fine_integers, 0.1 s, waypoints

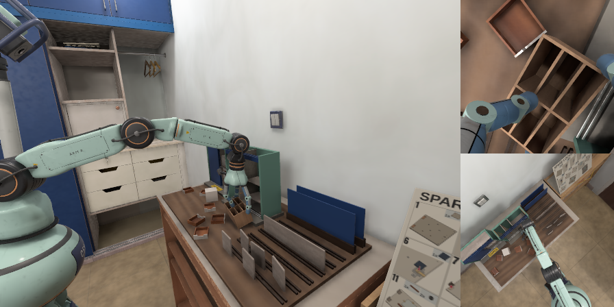R 648 -164 96, -10 7 -99, 97 -20 -11, 83, tips 0 -8 147, 64 31 149, -63 30 149. Base. Camera 249 -850 476, 49 85 -21, 85 -51 -8
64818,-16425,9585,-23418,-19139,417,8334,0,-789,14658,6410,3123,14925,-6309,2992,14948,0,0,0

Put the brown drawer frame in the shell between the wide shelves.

63466,-16771,12337,-23445,-19161,358,6919,0,-826,14625,4153,2748,15207,-3994,2663,15232,11,-7,0
